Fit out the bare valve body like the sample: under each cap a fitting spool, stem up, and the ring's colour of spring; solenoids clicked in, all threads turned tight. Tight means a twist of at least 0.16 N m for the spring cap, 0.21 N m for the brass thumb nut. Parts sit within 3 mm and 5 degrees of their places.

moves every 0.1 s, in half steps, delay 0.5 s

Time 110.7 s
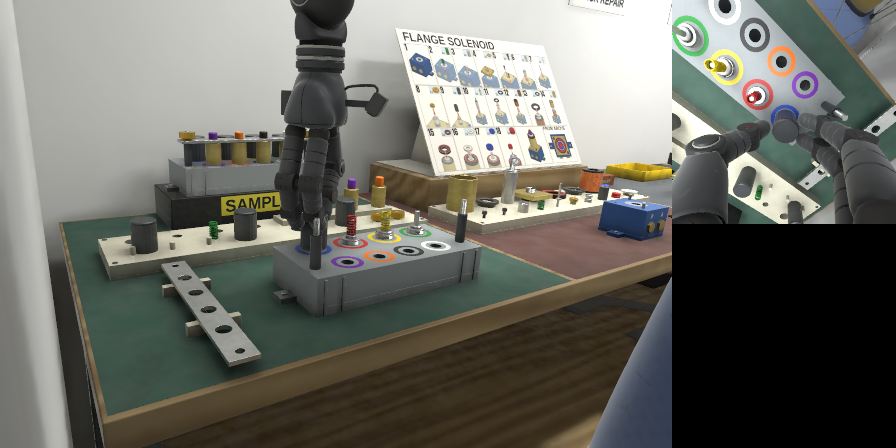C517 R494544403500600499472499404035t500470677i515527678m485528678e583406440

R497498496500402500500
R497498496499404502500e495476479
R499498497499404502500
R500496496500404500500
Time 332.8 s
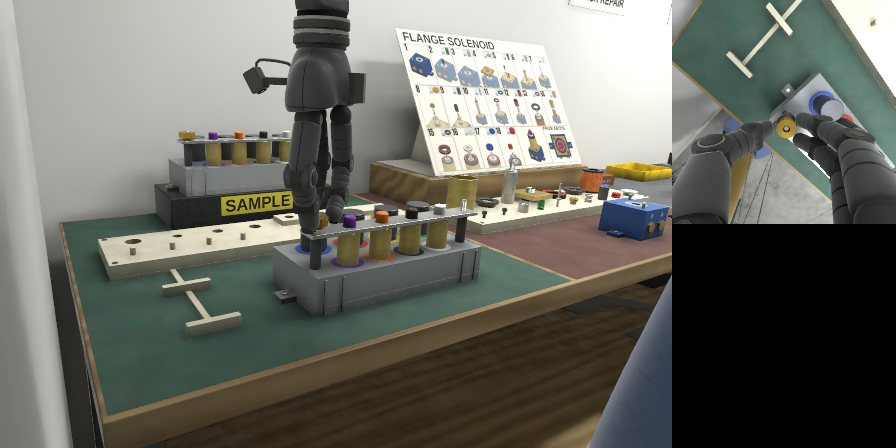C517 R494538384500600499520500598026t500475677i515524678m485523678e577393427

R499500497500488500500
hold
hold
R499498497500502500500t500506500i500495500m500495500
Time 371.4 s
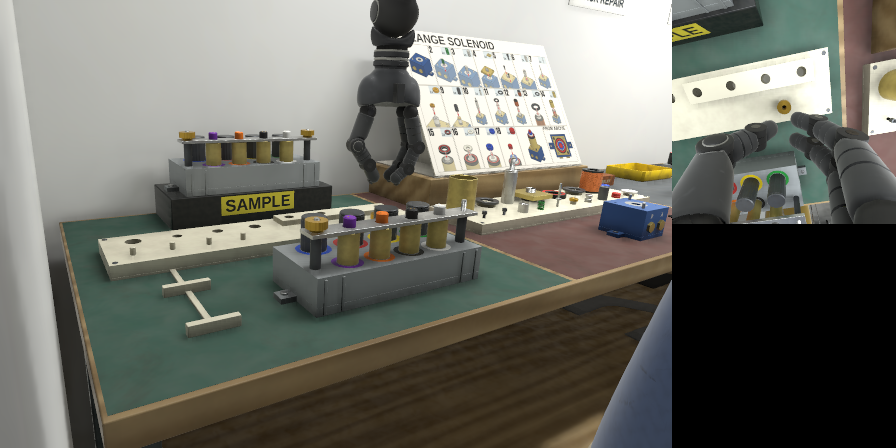C517 R524541463500600499596500527021t500477676i515521678m485521678e625413453

R497506496
hold
R499498497
hold
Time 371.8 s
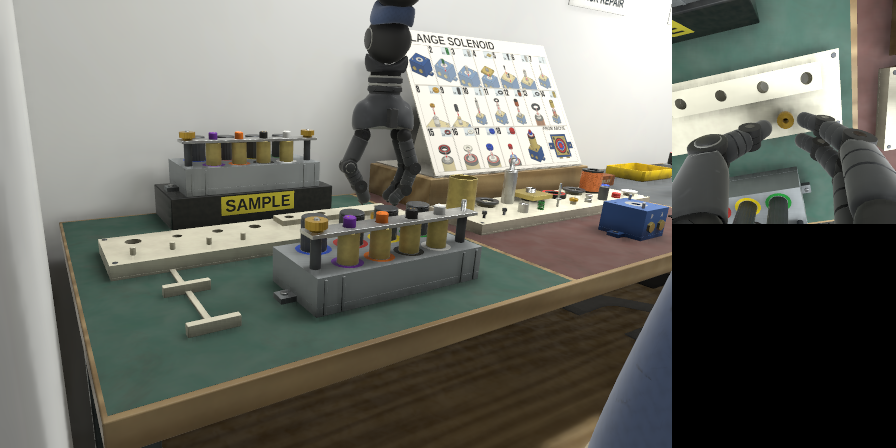C517 R523552464500600499597500526031t500473676i515526678m485526678e622419456

hold
R499512497
R499526497e495514506
R501526498
R501516498
R500506496
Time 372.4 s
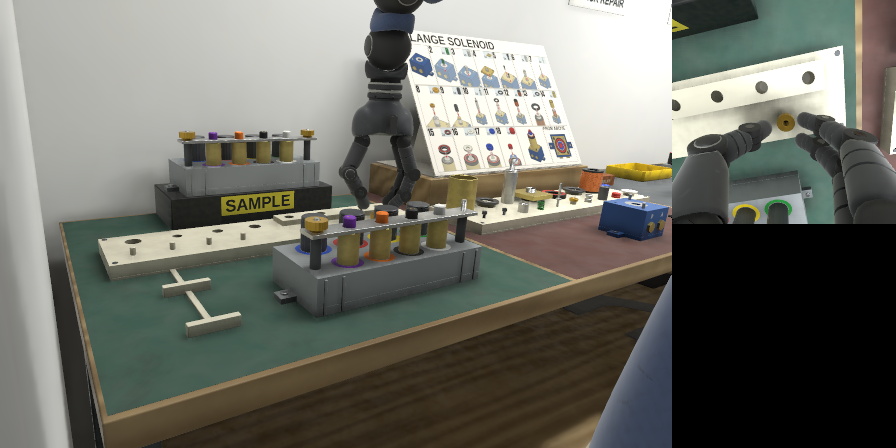C517 R523554464500600499597500526031t500473676i515526678m485526678e621421456

R500500496
hold
hold
R499498497t500504500i500495500m500495500
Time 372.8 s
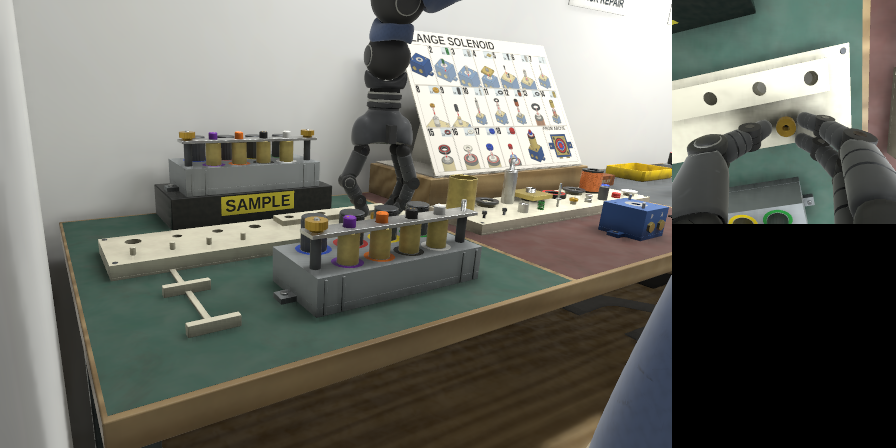C517 R523558464500600499597500526031t500473676i515526678m485526678e620423457

R499496497
Rt500504500
Rt500504500i500495500m500495500
Rt500504500i500496500m500496500
Rt500504500i500495500m500495500
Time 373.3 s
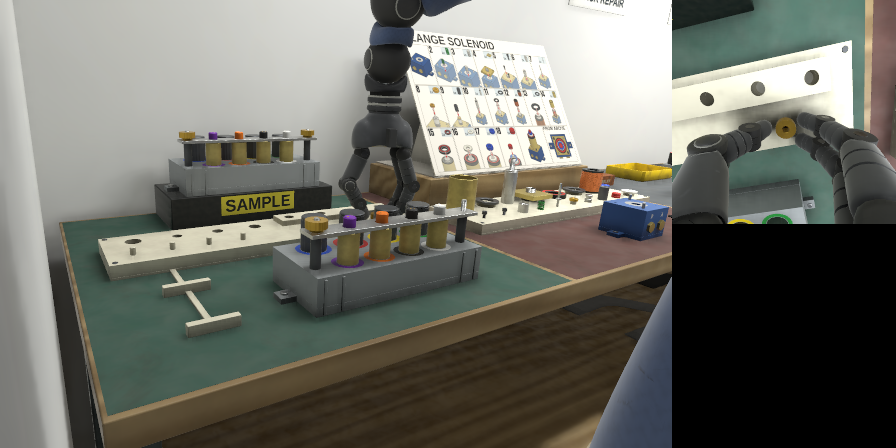C517 R523559464500600500597500526031t500473676i515526678m485526678e620423457

R499496497t500501500i500499500m500499500
R499492497t500505498i500496499m500496499
R499476497500498500500t500510496i500493497m500493497
R502454496500492500500t500512495i500492496m500492496
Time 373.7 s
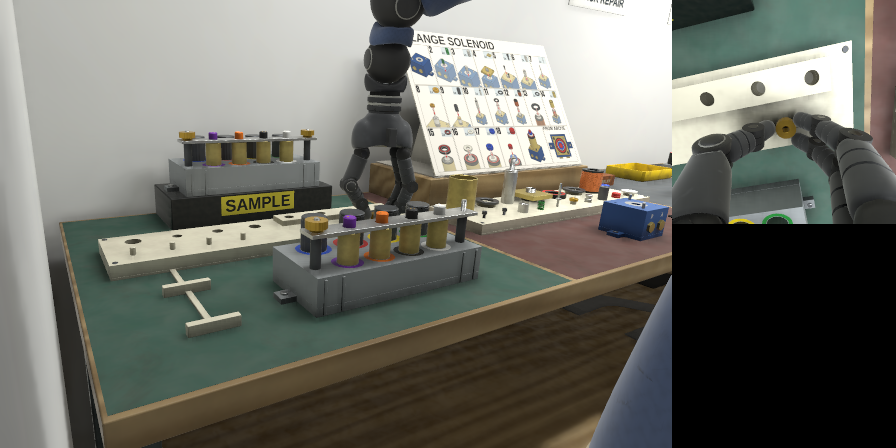C517 R523559464500600499597500526020t500478676i515521678m485521678e620423457

R506424488502474501500i500490497m500491497
R509404478503452499500i500491497e523434469
R519400458501436498500e526426462
R529412439499426497500e531432462
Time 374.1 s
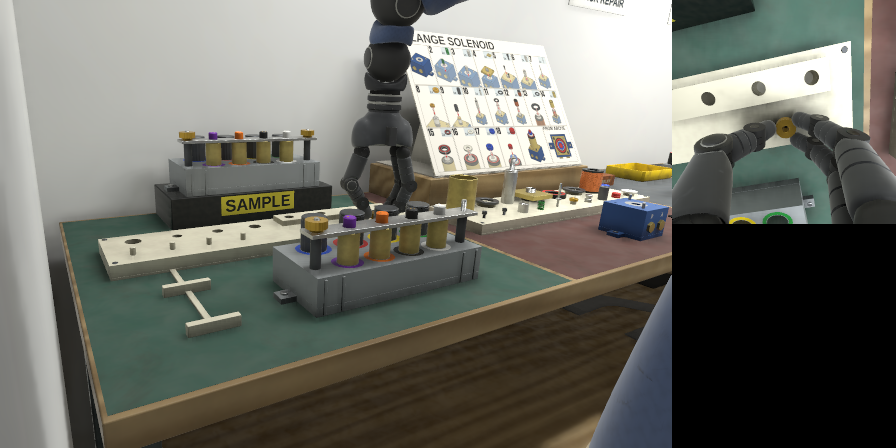C517 R523558464500600499596500526018t500479676i515519678m485519678e620423457

R540438422499424497500e538446466
R547462409499424497500e539460473
R550482402499424497500e538470479
R550494398499422497500e534476482
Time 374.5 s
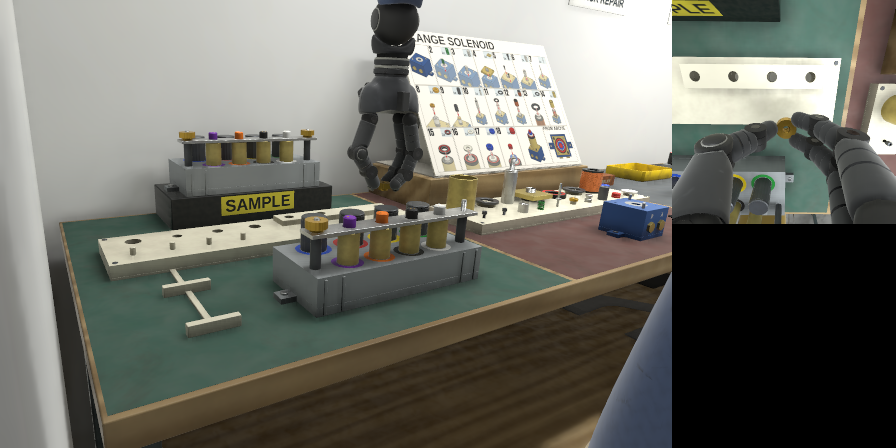C517 R525541461499600501586500551015t500480676i515519678m485518678e624413453

R550502398499422497500e530482486
R549504401498426499500e529486488
R541510416498438499500
R532516433498454499500
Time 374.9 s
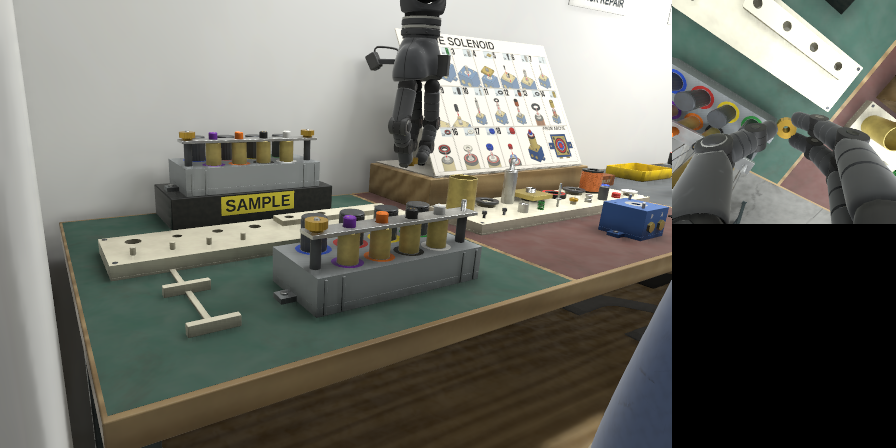C517 R534529443500600501544499590015t500480676i515519678m485518678e633400444

R517520462498476499500
R506522483498492499500
R501512494
hold
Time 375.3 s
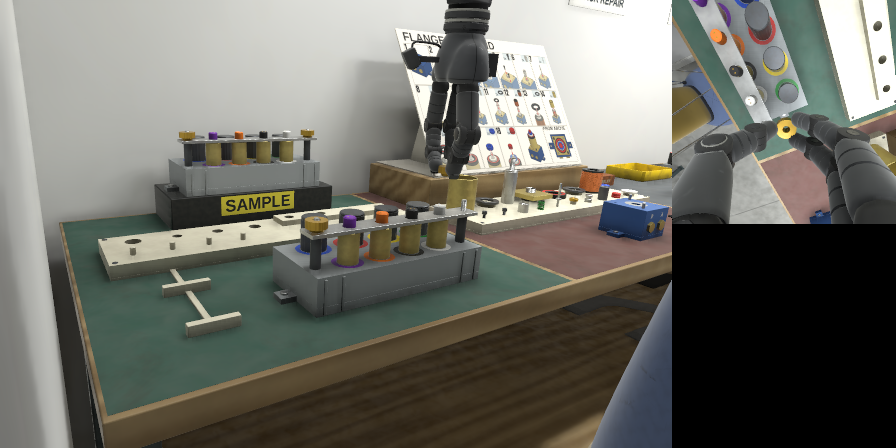C517 R544529422499600502488498599015t500480676i515519678m485517678e640394440

hold
R499498497
hold
R499498497
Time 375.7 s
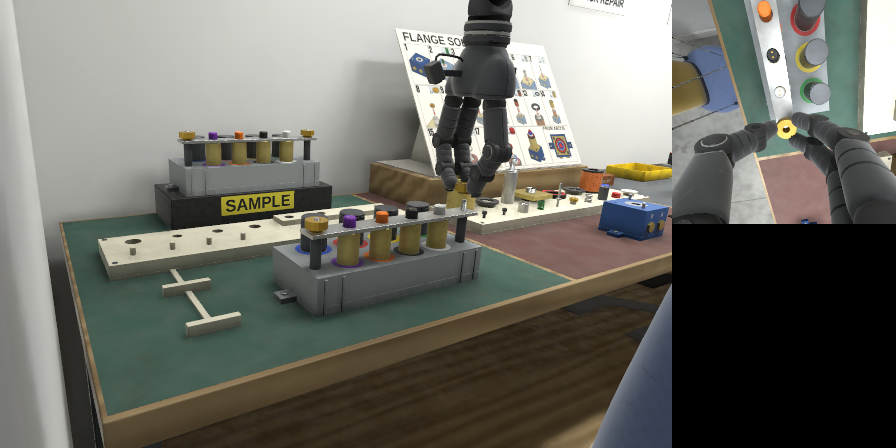C517 R548534415499600501472499596015t500480676i515519678m485517678e640395441

hold
hold
R499500497
R499504497
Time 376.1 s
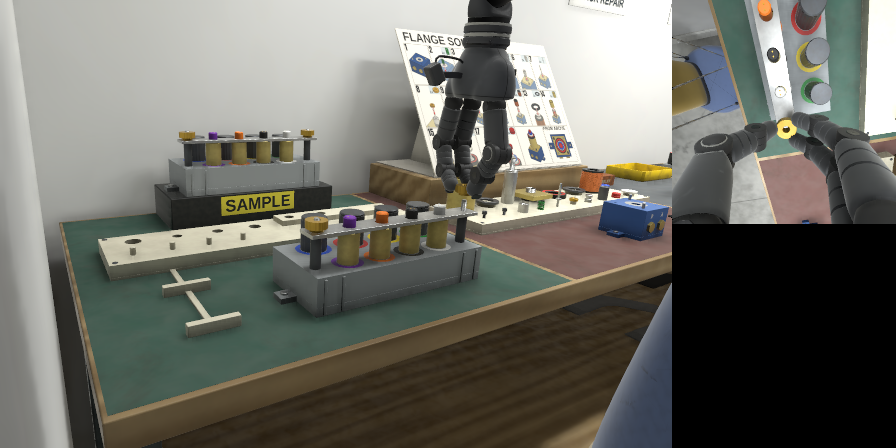C517 R548534415499600501472499596015t500480676i515519678m485517678e640395441

R501506498
R501506498
R499506497
R499506497e499504502
R499506497
R499506497
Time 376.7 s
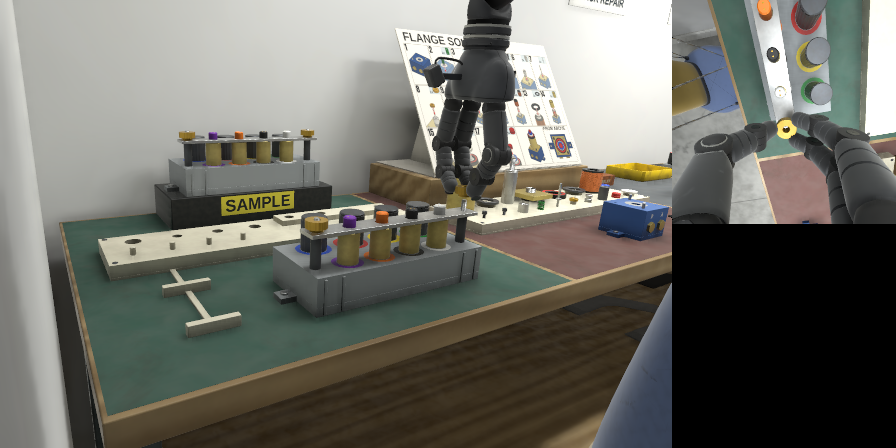C517 R548535415500600501472499596015t500480676i515519678m485517678e639396441

R499506497
R499506497
R497504496
R499498497
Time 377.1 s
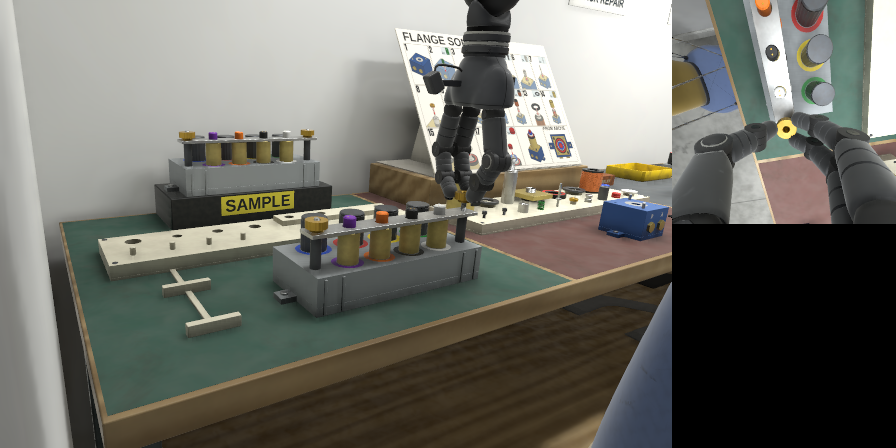C517 R548537415500600501472499596015t500480676i515519678m485517678e638397442

hold
R499498497
hold
hold
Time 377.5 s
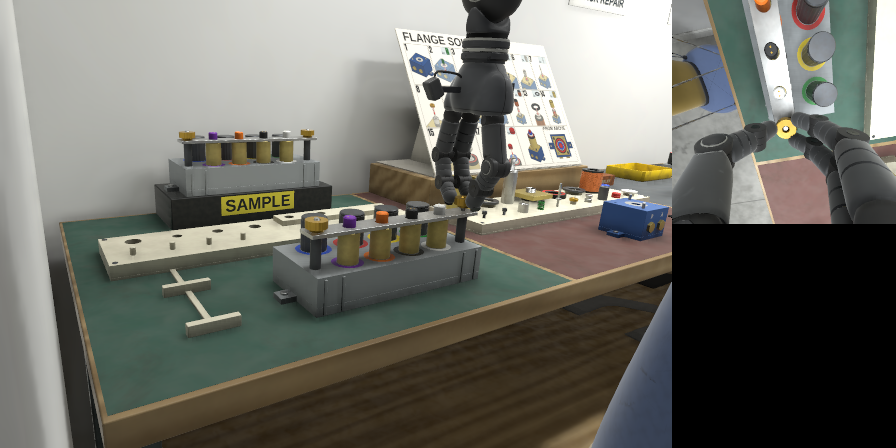C517 R548539415500600501472499596015t500480676i515518678m485517677e638398443

hold
R497498496500522500500
R496498495500546500500
R496498495502568501500e509540527
R496498495502586501500
R495498497500594500500
R495498497500596500500e498512508
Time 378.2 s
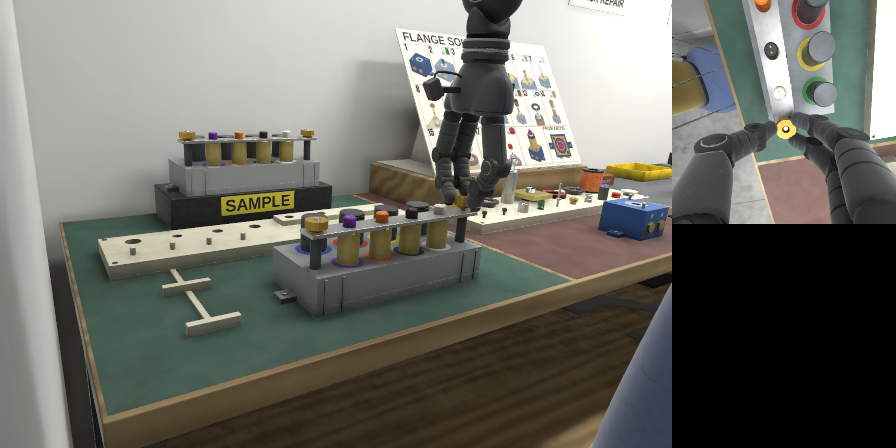C517 R548539415500600501474499597015t500480676i515518678m485517677e638398443

R495498497500596500500
R495498497500596500500e503512508
R495498497500594500500
R496498498500594500500e505510507
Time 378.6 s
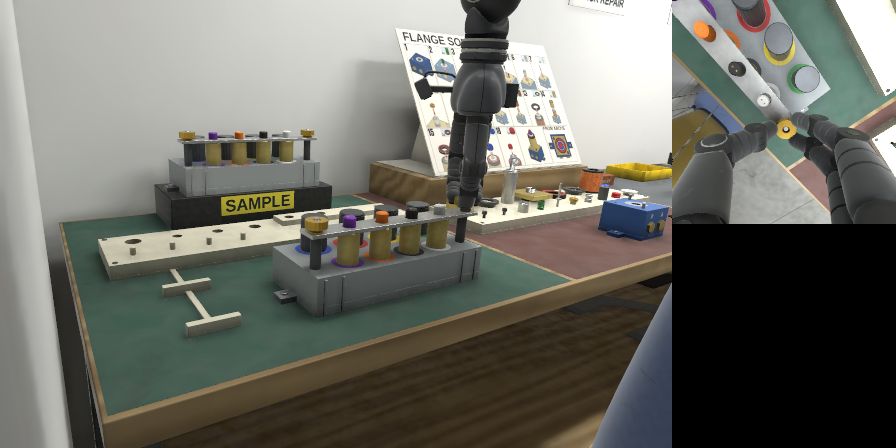C517 R547539415500600501530499595015t500480676i515518678m485517678e638403446

R496498498500594500500t500509497i500490496
R496498498502596501500e508512506
R498498499502594501500
R498498499500594500500e512514508
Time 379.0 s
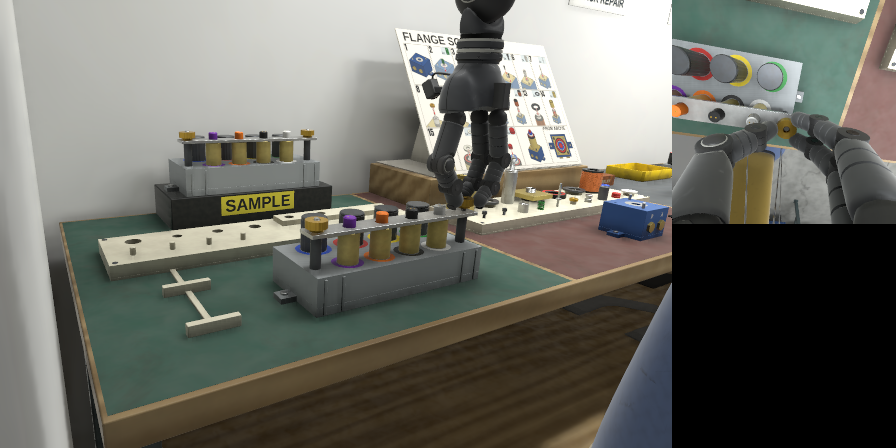C517 R547539415502600501586498551015t500481675i515518678m485518678e637405447

R498498499500594500500
R498498499500594500500e514514507
R499498497499594502500
R499498497500594500500e516516508
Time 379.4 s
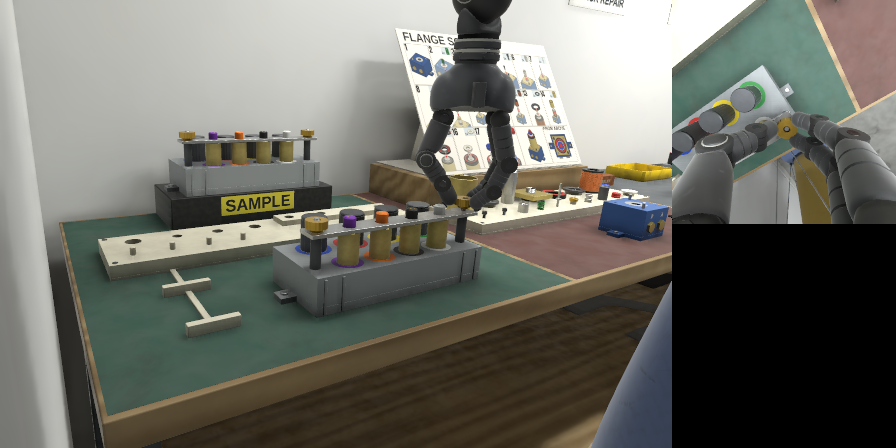C517 R547539416502600500598498480015t500481676i515519678m485518678e637406448

R499498497500596500500
R499498497500596500500e512514506
R501498498500594500500
R499498497500594500500e513510505
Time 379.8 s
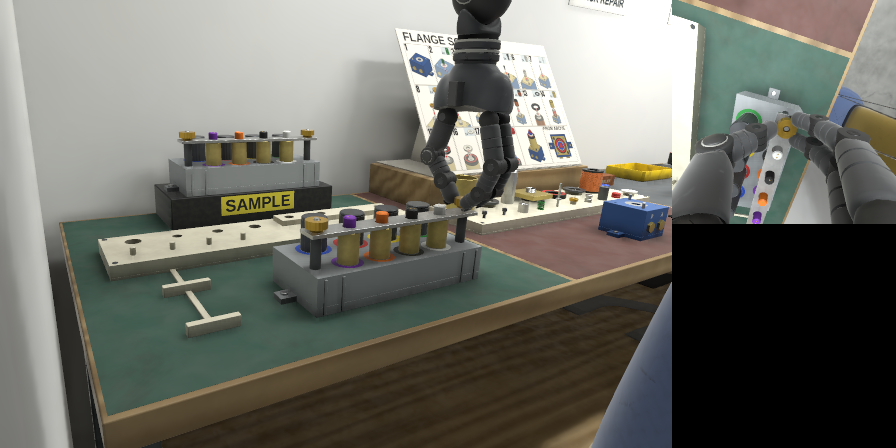C517 R547539416501600498561498420015t500481676i515518677m485517678e639409450

R499498497500594500500
R500498496500592500500
R500498496500590500500e510510503
R500498496500590500500
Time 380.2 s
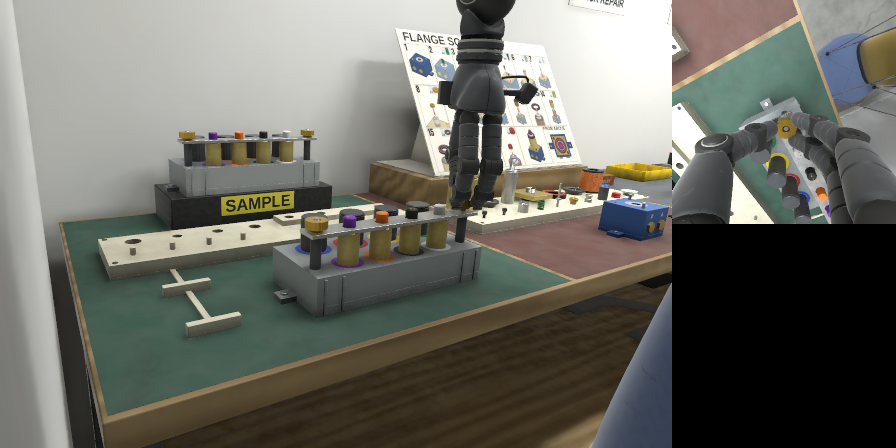C517 R547539416500600497492497400015t500480676i515518677m485517678e642411451

R500498496500592500500e510508503
R500498496500590500500
R498498495500590500500
R498498495500590500500e503506504
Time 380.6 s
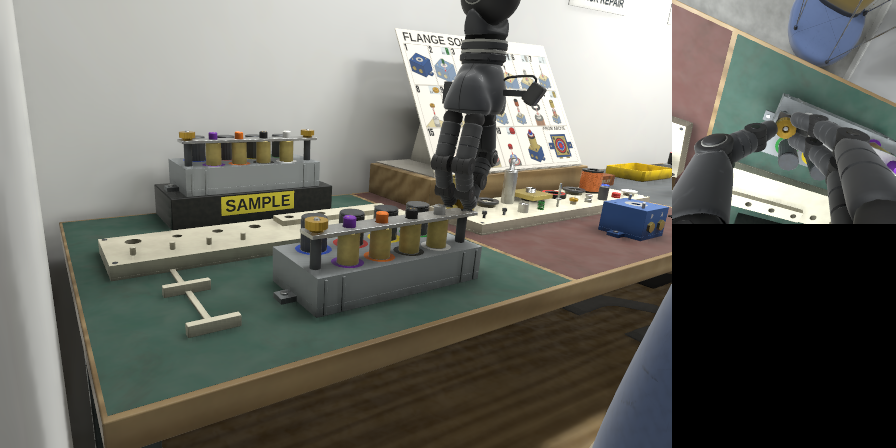C517 R548539416499600498428498430014t500480676i515518677m485517678e643413452

R498498495500590500500
R498498495500588500500e501506503
R497498496500562500500
R497498496500526500500
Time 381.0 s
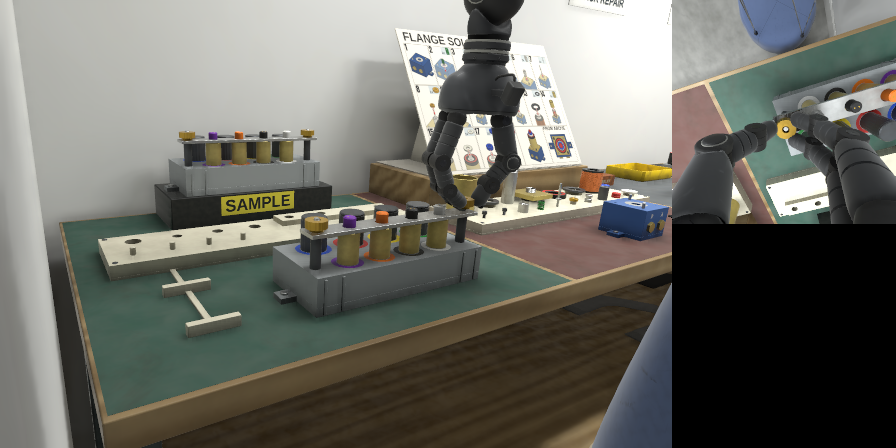C517 R548539416498600499400498493014t500480676i515517677m485517678e644414452

Ri500492498
hold
Ri500493498m500494498
R499496497t500504499i500497499m500497499
